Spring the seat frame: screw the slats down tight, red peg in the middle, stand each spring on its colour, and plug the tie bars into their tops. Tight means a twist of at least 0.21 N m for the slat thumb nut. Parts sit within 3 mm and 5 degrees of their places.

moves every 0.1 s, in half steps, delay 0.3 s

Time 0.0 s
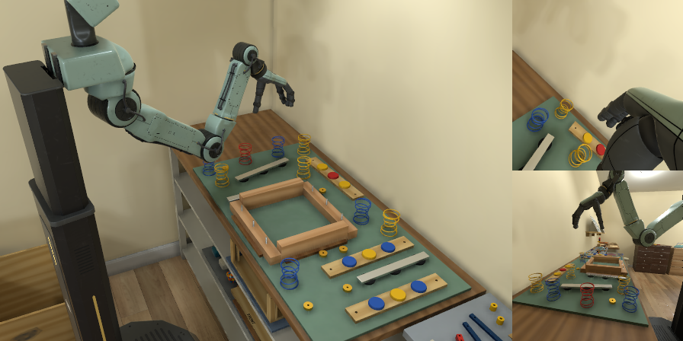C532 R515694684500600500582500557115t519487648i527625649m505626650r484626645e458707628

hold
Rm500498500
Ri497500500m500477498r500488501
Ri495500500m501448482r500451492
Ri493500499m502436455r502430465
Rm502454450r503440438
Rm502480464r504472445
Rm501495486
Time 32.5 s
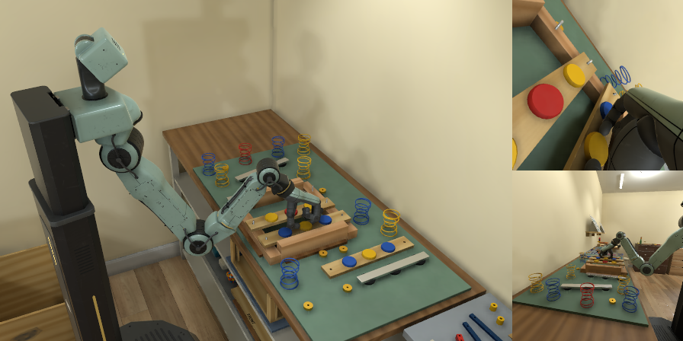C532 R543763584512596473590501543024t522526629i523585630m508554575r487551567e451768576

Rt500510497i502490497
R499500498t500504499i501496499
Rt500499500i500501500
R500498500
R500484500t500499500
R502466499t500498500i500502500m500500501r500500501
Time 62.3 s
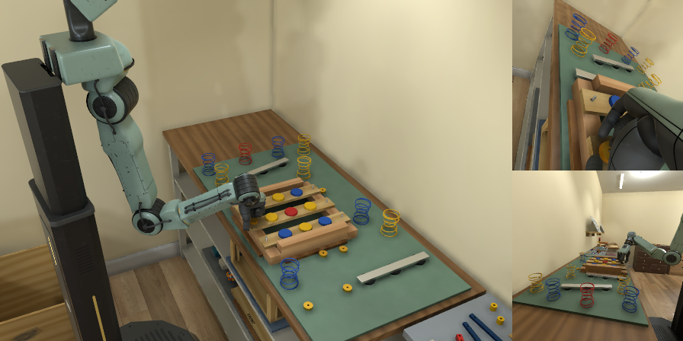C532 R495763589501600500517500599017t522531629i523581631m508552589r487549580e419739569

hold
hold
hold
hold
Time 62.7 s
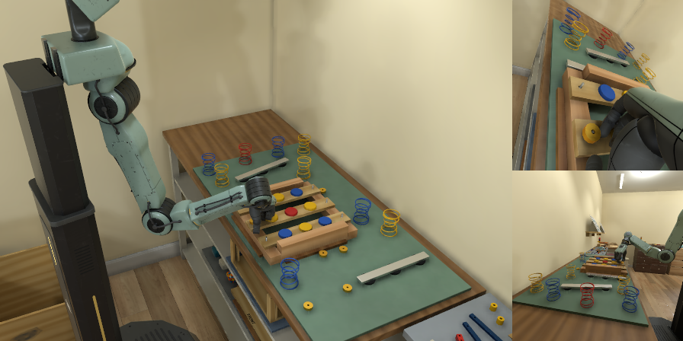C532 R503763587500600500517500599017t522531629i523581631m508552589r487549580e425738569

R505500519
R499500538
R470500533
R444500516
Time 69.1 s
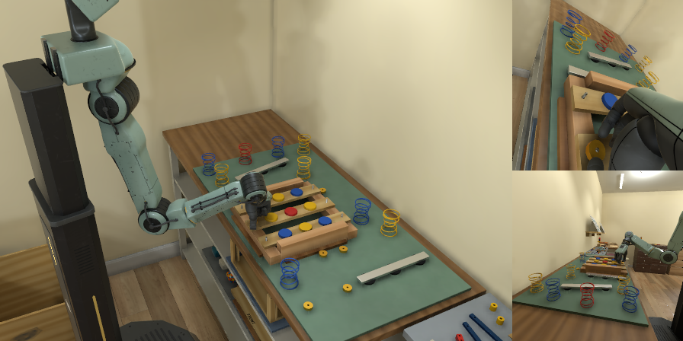C532 R496763593500600500516500599017t521530629i523581631m508552589r487549580e417740570

R552500508
R522500528
R475498530
R442498517
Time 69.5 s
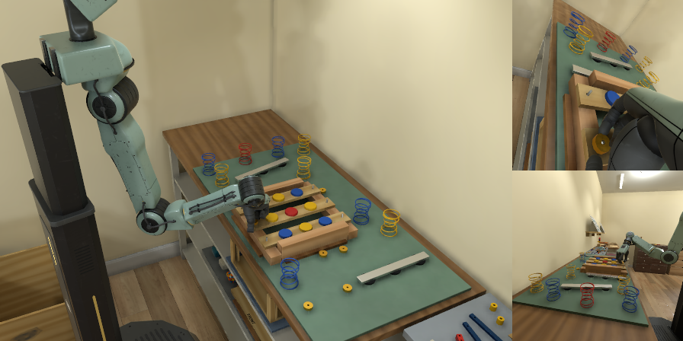C532 R502763589500600500516500599017t522531629i523583631m508552589r487549580e424738569

R448500492
R478502472
R527502469
R557500482
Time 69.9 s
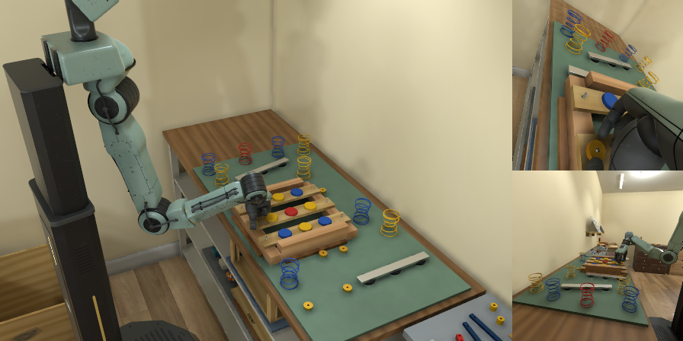C532 R496763593500600500516500599017t522530629i523581631m508552589r487549580e417740570

R538498503i499500500
R501502517i499497499
R484500515
R488496507
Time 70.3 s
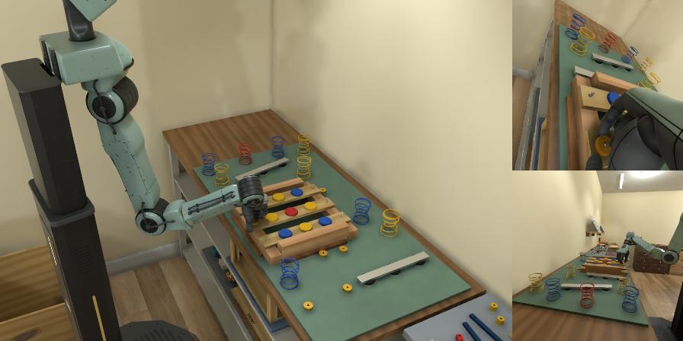C532 R501763589501600500516500599018t522531629i523584631m508552589r487549580e423739569

hold
hold
hold
hold
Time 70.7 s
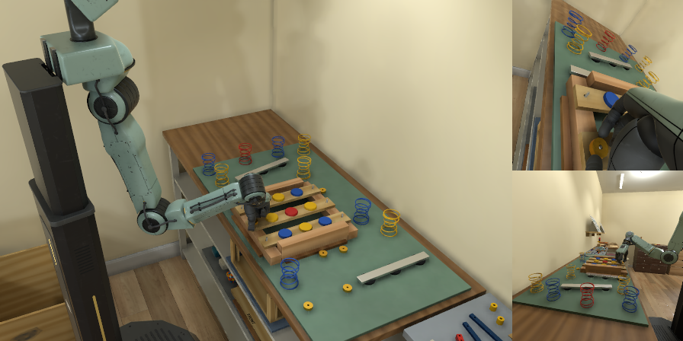C532 R498763591500600500517500599017t523531629i523582630m508552589r487549580e420739570

R500500500t500502500i501497500
R502500499t500504500i501495500
hold
R502500499500502500500i500495500
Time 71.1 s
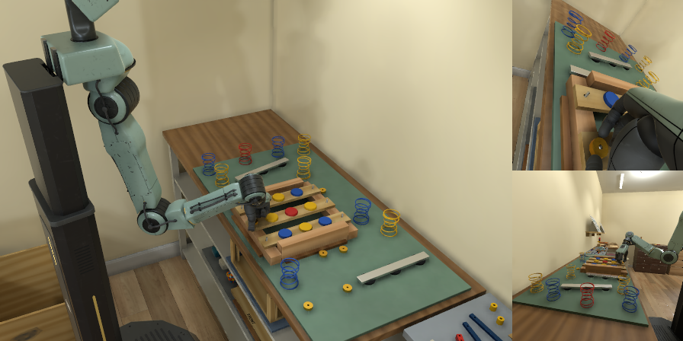C532 R499763591500600500517500599016t523531629i523582630m508552589r487549580e420739570

R500500500500516500500i499500500
R500500500500530500500t500503498i501495498m500500499r500500499
R500500500500536500500t501510495i502489494m500500496r500500496
R499500498500538500500t502515493i503484492
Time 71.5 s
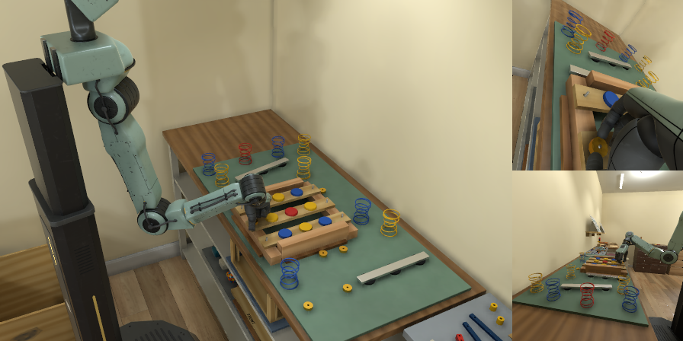C532 R499763591500600500519500598011t523535629i523577631m508552589r487549580e419739570

R499500498500538500500m500500496r500500496
R502500499500538500500t504516493i503483492m500500496r500500497
R502500499500538497500m500500496r500500497
R502500499500538497500m500500496r500500497
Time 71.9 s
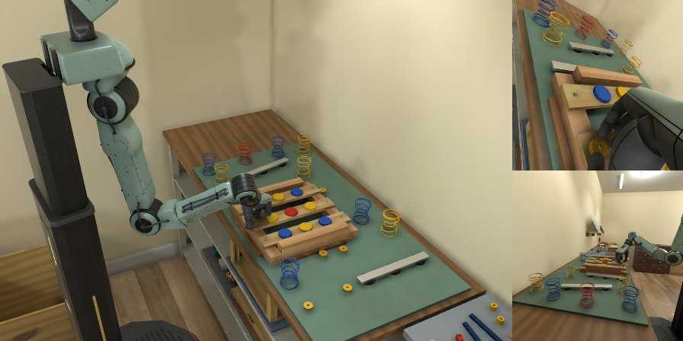C532 R499763591500600500545500589010t520535628i524576630m508552586r487549576e411740571

R502500499500540500500m500500496r500501497
R502500499500540500500
R502500496500538500500m500500497r500501497
R502500496500540500500
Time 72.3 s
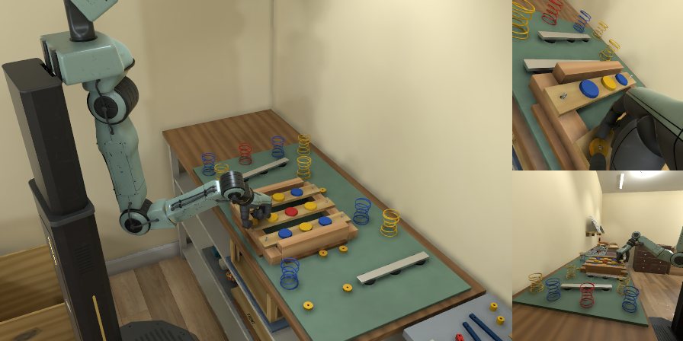C532 R499763591500600500568500573010t518536628i525576631m508553581r487549572e403741572

R502502496499540498500t509516493m500501498r500501497
R502502496499540498500
R504502495498540501500
R504500492500540500500
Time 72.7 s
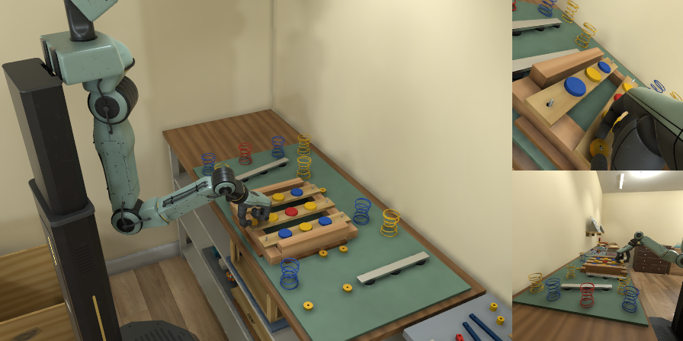C532 R499763591500600501586500551009t517536628i525576631m508553577r487550569e396741572

R504500489500540500500
R501502492500536500500
R499502496500524500500
hold
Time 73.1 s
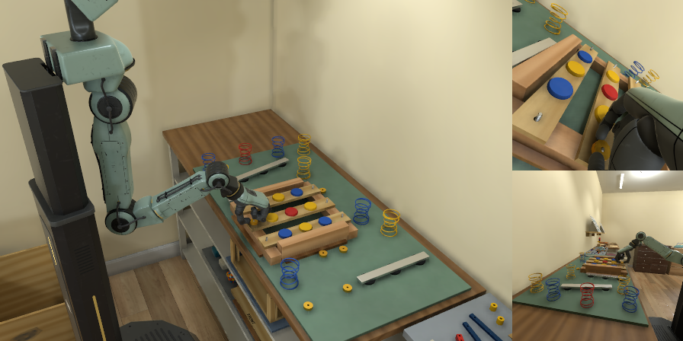C532 R499763591500600500597500525010t523535629i525575630m508554576r487551567e392740571

hold
R500500497500500500500
hold
hold
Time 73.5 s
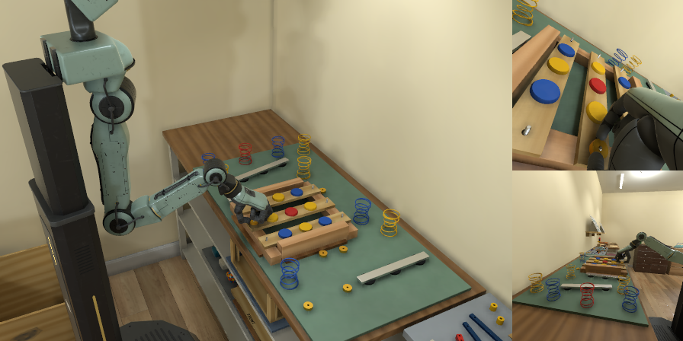C532 R499763591501600500599499512010t522535629i525575630m508554576r487551567e391740571

hold
Rt504515494i501487493r500501500
R499502496500504503500t502506498i501494498
Rt500499500i501500500r500499500
Ri501500500r500499500
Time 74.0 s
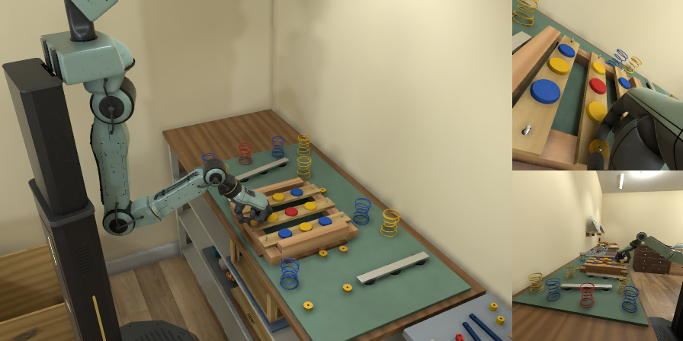C532 R499763591501600500599499512010t522535629i524575631m508554576r487551567e391740570

Rt500499500i499501500
Rt500499500i499501500
Rt500497500i499503499
Rt500494500i499506499m500499503r500499502
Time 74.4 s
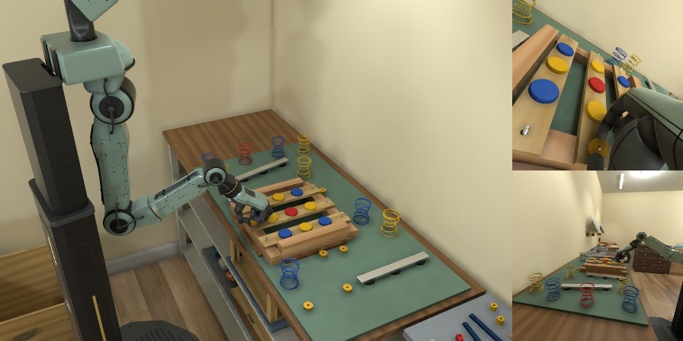C532 R499763590500600500599500511011t522534629i525576631m508554576r487551567e392740571

Ri499506500m500499507r500499506
R500500500500496500500t500499500i499503500m500500507r500497508
R498500501500484500500m500500507r500498507
R498502501500470500500m500500506r500499506
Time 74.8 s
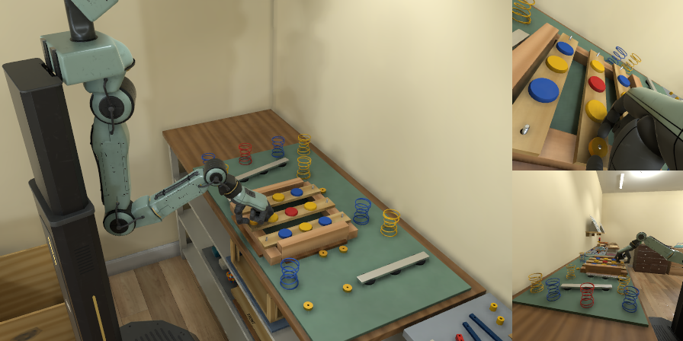C532 R499763590500600500599500510019t522529629i523582630m508552579r487550570e392740571

R500502500500462500500m500500505
R500500500500460500500r500501503
R500500500500462500500m500500502
R503500500500462500500
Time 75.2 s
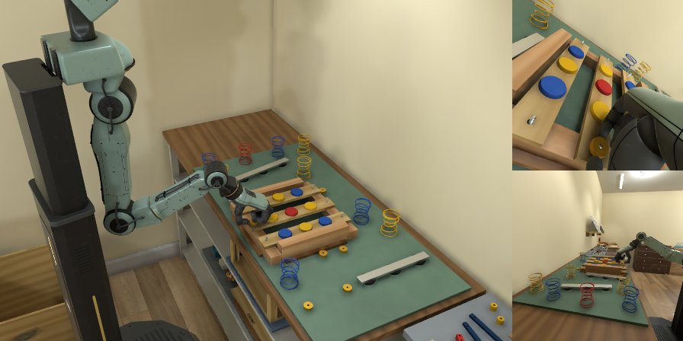C532 R499763590500600500595500530018t522530629i523582630m508552588r487548578e393740572

R500500500500462500500
R500500500501462502500
R500498500501462502500
R500500500500462500500
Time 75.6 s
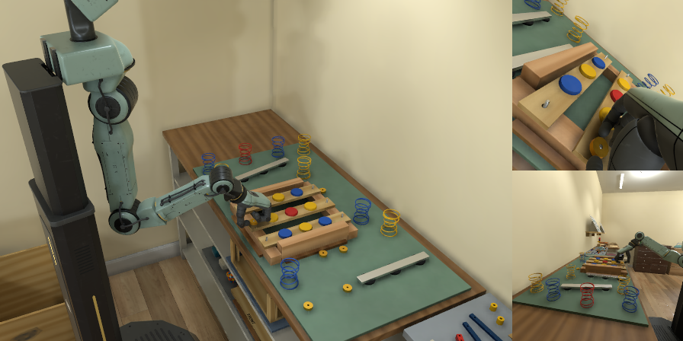C532 R499763591500600500582500557018t522530629i523582630m508552590r487549580e398741572

R500500500500462500500
R500500500501466502500
R500500500501478502500
hold
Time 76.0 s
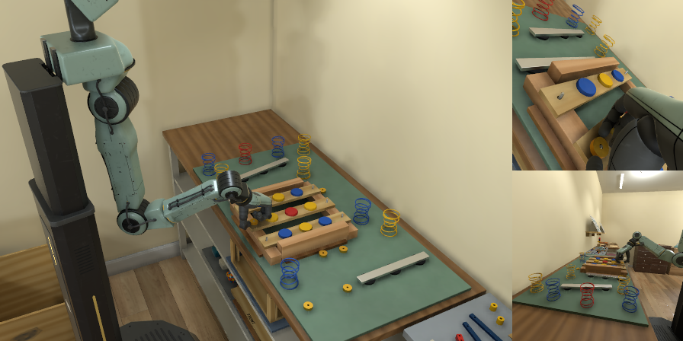C532 R499763591501600500562500579018t522530629i523582630m508552590r487549580e406741572

R500500500
hold
Rt500502500i500499500
Rt500505500i500495501
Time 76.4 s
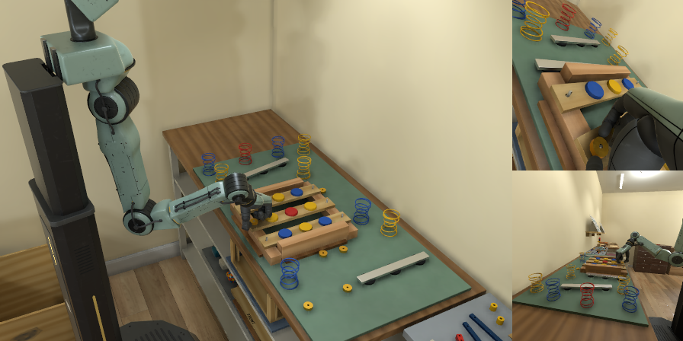C532 R499763591500600500554500584018t522530629i523582630m508552590r487549580e409741571

hold
Ri500495500
Ri501494500
Rt500497499i500499499
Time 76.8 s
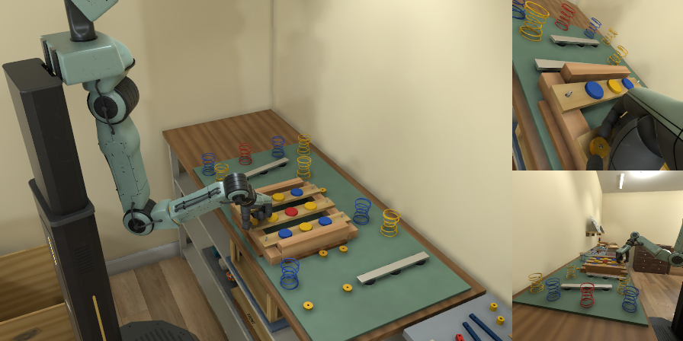C532 R499763591500600500554500584012t522534629i523579631m508552590r487549580e409741571

Rt501503498i501494497m500500498r500500498
Rt501511495i502488493m500499496r500500496
R500500500500504500500t502516494i503484492
R500498500500516500500i503484492m500500496r500500496
R500498500499530498500t502515494i503482492m500500496r500500497
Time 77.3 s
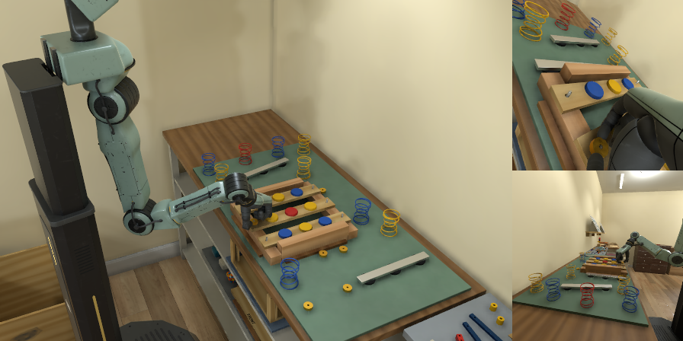C532 R499763591500600500554500584009t522536628i524576630m508552588r487549578e409741571

R500500500499538498500m500500496r500500497
R500500497500540500500t504516493i503482491m500500496r500501497
R502500496500542500500t506516493m500500496r500501497
R504502495500542500500
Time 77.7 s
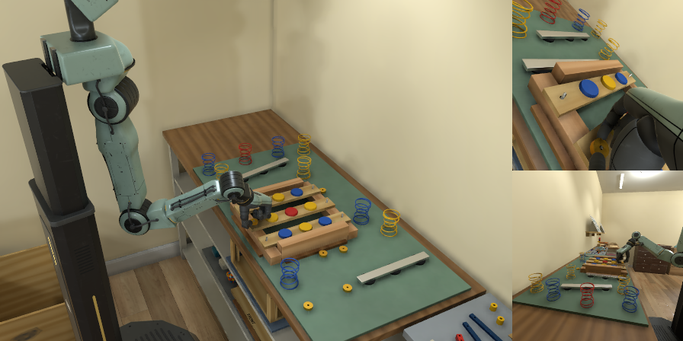C532 R499763591500600500569500573009t518536628i523576631m508552583r487549573e403741572

R504502495500542500500t509516493m500500497r500501497
R505500494499540498500
R504502492499532498500m500501498r500501498
R504500489500522500500
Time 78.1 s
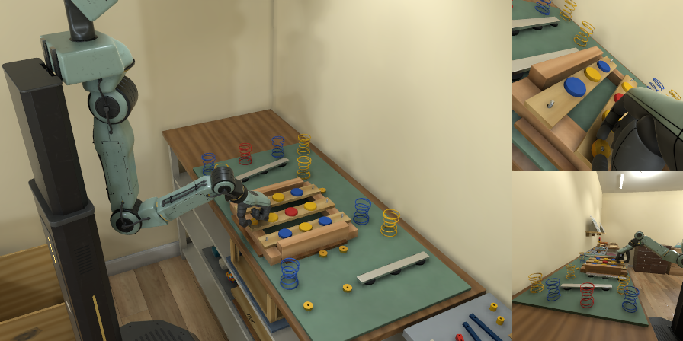C532 R498763592499600500587500550009t516536628i523576631m508552578r487550570e397741572

R506500488500518500500
R505500486499516498500t506516492m500501499r500501499
R503500485499516498500t503516492
R503500485500518500500
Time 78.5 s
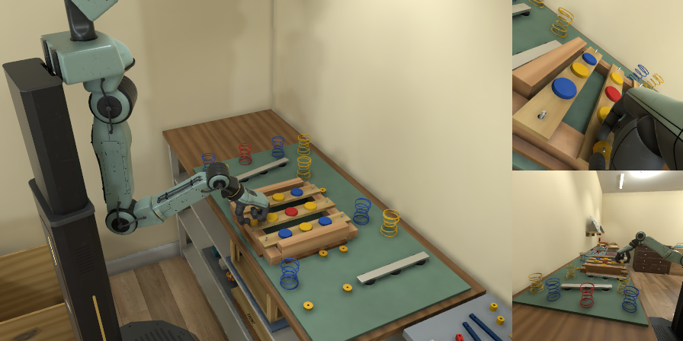C532 R498763592500600500594500534009t520536629i524574631m508553577r487551568e394740572

R503500485500528500500
R502500483500534500500
R504500482500526500500
hold
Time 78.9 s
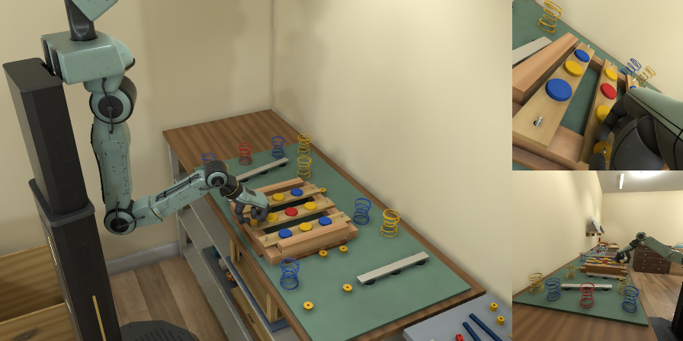C532 R498763593500600500598500522009t519536629i524574631m508554576r487552567e392740571

hold
R501500494500500500500
hold
hold
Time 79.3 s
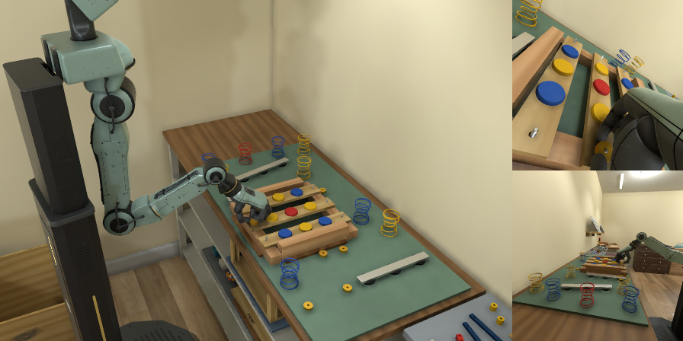C532 R499763593500600500599500512009t518536628i524574631m508554576r487552567e391740570

R501500494
R500500500500500500500
hold
hold
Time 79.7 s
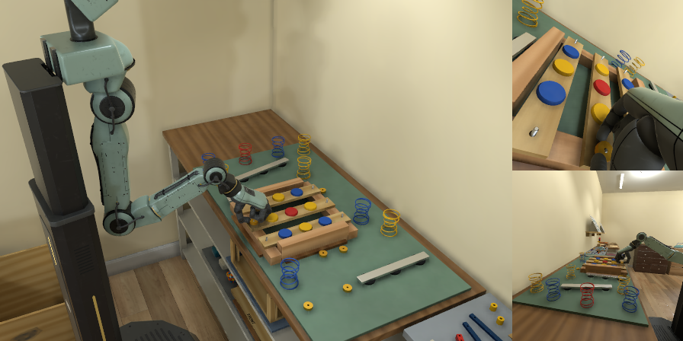C532 R498763593500600500599500513008t518536628i524574631m508554576r487552567e391740570

hold
R500500497t506515494i503485491
R503500490500504500500t503507497i502492496
R502500483500506500500t500499500i500499500
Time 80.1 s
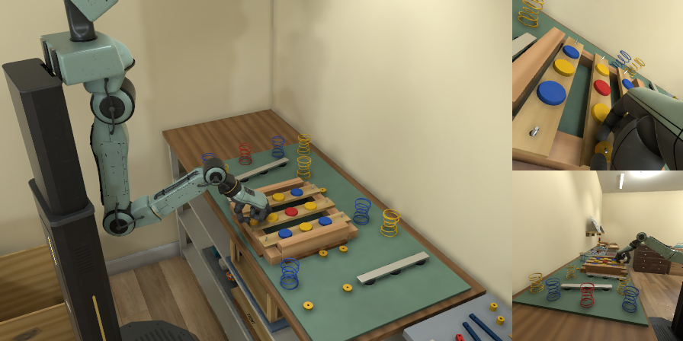C532 R498763593501600500599499514008t518536628i524574631m508554576r487552567e391740570

R502500483498506501500i500501500
R502500483t499499500
R502500483t500499500i499502500
Rt500498500i499502500
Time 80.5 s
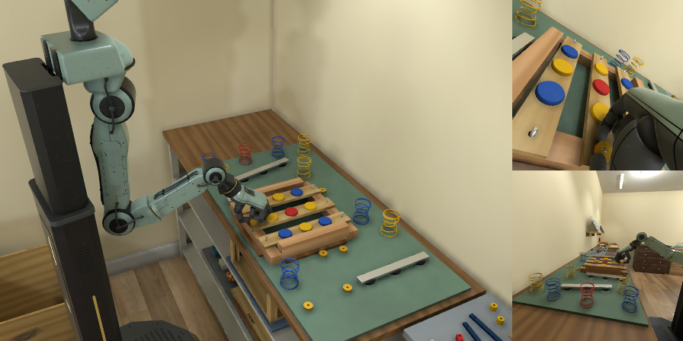C532 R499763593500600500599500512010t518535629i525574631m508554576r487552567e391740570

Rt500494501i498507500m500500501r500499501
Rt502493501i498509500m500499506r500498506
Rt503497500i498507500m500500507
R500500503t503501499i499501500m500500507r500499506
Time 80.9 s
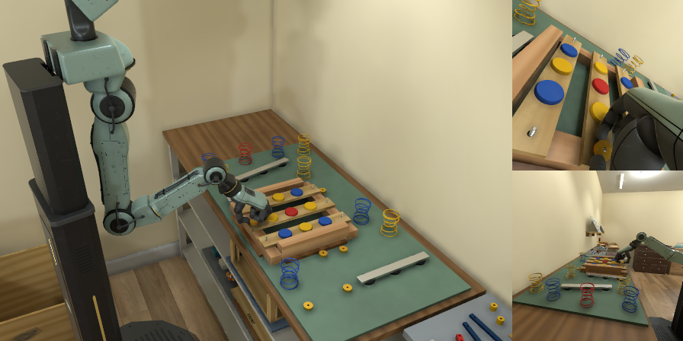C532 R499763591500600499599500511014t518532629i524578631m508554576r487552567e392740570

R499500508m500500507r500499506
R499500508i500498500m500499506r500499506
Rt501501500
Rm500500502
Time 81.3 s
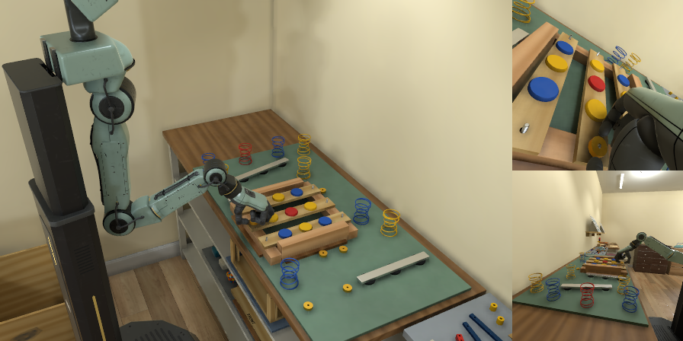C532 R499763591500600500599500510019t521530629i523583631m508553585r487549575e391740570

hold
hold
R502486493500498500500t500496500i500503500
R508472481500496500500t500493501i500506500
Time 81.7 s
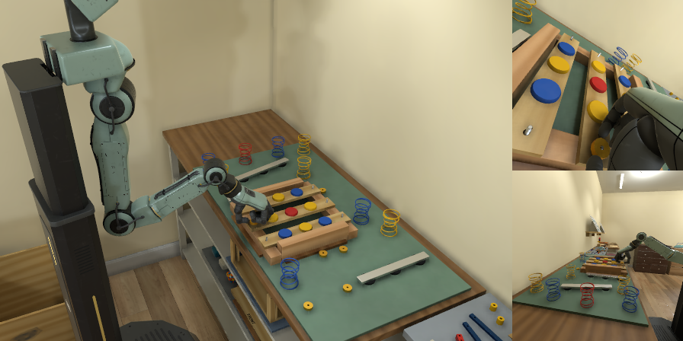C532 R499763591500600500599500510017t522531629i523582631m508553589r487549579e392740570

R519472460500490500500t500494500
R531478438500482500500
R537482423500478500500
R538486418500476500500
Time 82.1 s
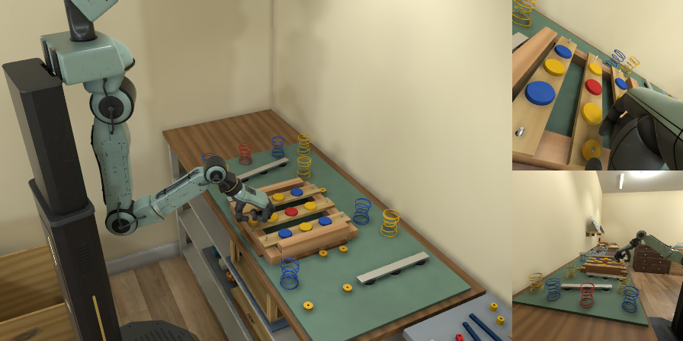C532 R501759587500600500599500514026t522525629i523587631m508553589r487549579e395741572

R539488414500476500500
R543488409498474501500
R546488406498474501500
R546488406500474500500
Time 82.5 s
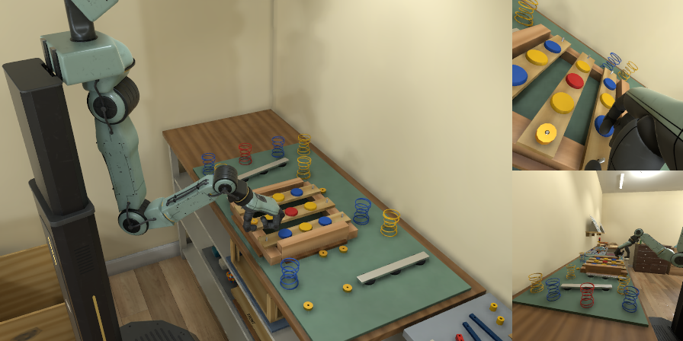C532 R509755569500600500595499532027t522524629i523588631m508553589r487549579e409741571

R545486404500472500500
R545486404498472501500
R545488404498474501500
R545490407500474500500
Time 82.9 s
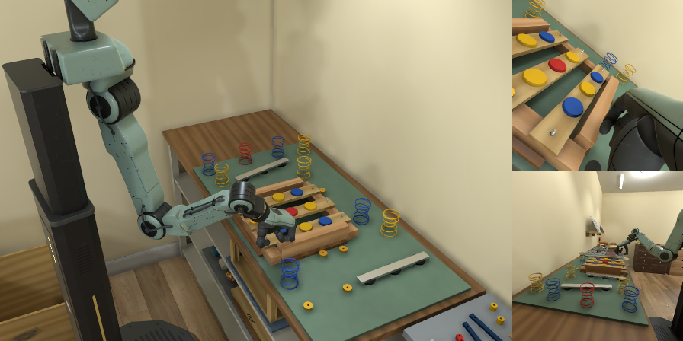C532 R519753548500600501586499552027t522524629i523588631m508553589r487549579e428737560

R543492409499474498500
R543500411499474498500
R539510419497476500500
R532524430497480500500
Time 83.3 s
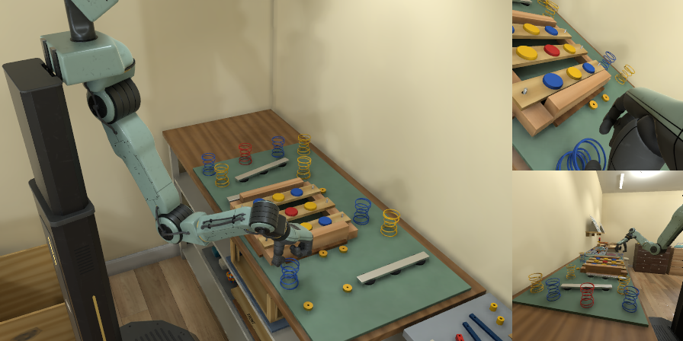C532 R529751527500600501573500568027t522524629i523588631m508553589r487549579e444727545

R528536438499484498500
R523552452499488498500
R517568467497490500500
R508568484
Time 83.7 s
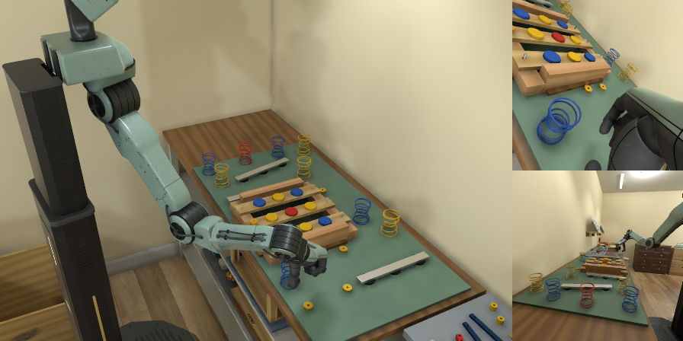C532 R537756510500600501561499580027t522524629i523588631m508553589r487549579e455716533

R502552496
R498530501
hold
R500502500500500500500
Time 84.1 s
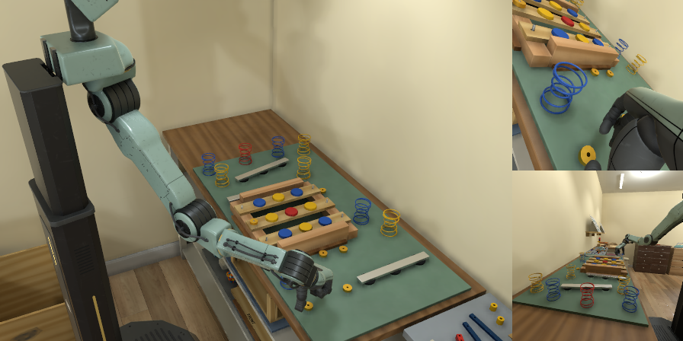C532 R539769506500600500557500582027t522524629i523588631m508553589r487549579e458713529

hold
hold
hold
hold
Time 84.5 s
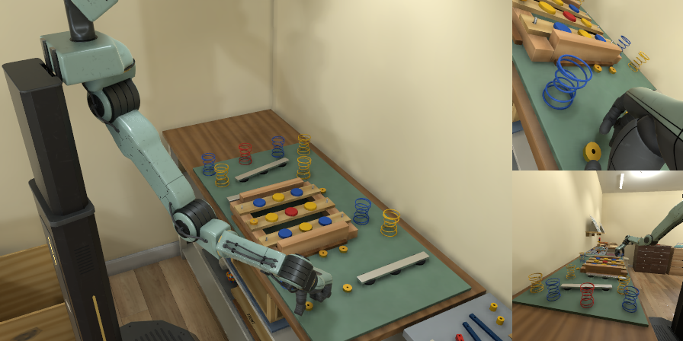C532 R539770505500600500557500582027t522524629i523588631m508553589r487549579e458713529

hold
R500498497
hold
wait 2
R500514500t500503500i500497500
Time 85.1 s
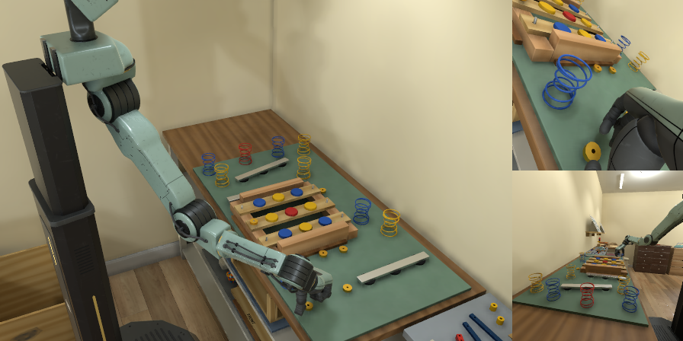C532 R539770505500600500557500582027t522524629i523588631m508553589r487549579e458712529

R500528500t500505500i500495500
R500526500i500495500
R500514500t500504500i500495500
R500506500i501495500
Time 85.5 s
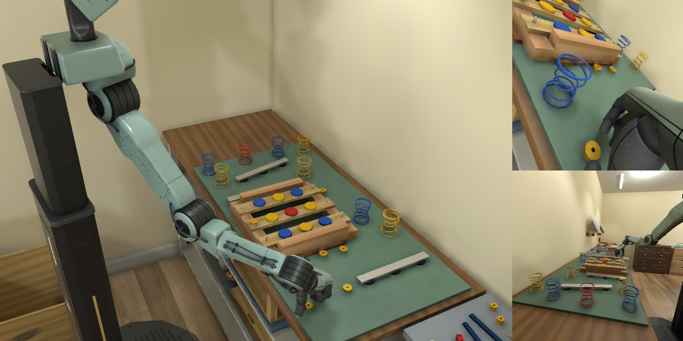C532 R539772505500600500557500582025t522526629i523587631m508553589r487549579e458712529

Rt500502500i501495500
R501500502t500502500i501495500
Rt500503500i500495500
R500500500t500503500i500495500
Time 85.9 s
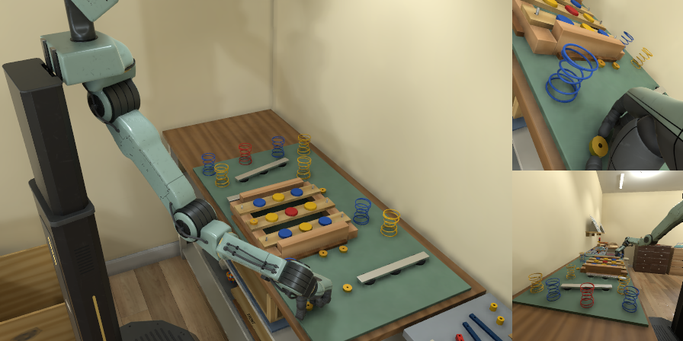C532 R539775505500600500557500582016t522531629i523580631m508553589r487549579e458712529

Rt500500499i500499499
Rt500502499i501497498m500500499r500500499
Rt500504498i501495497m500500496r500500496
R500498500t500505498
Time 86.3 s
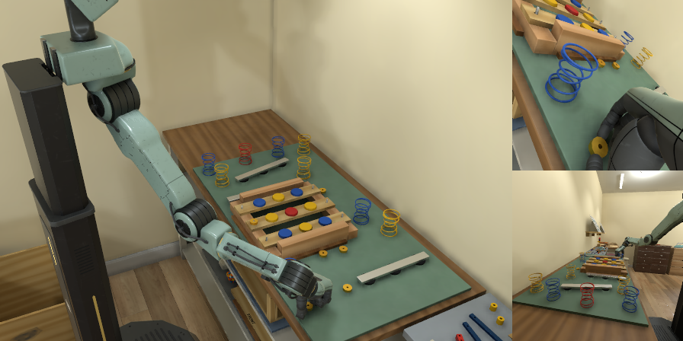C532 R539775505500600500557500582013t522532629i523576631m508553589r487549579e458712529

R500482500t500505498i501493498m500500496r500500496
R498464501m500500496r500500497
R497442502m500500496r500500497
R498424507i501493497m500500496r500501497
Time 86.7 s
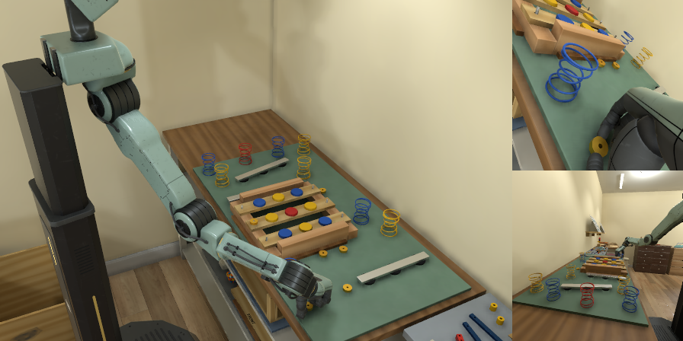C532 R539775505500600500557500582011t523534628i524576630m508553585r487549576e458712529

R492418522
R482422539m500500496r500501497
R473438559
R465458575m500501497r500501497
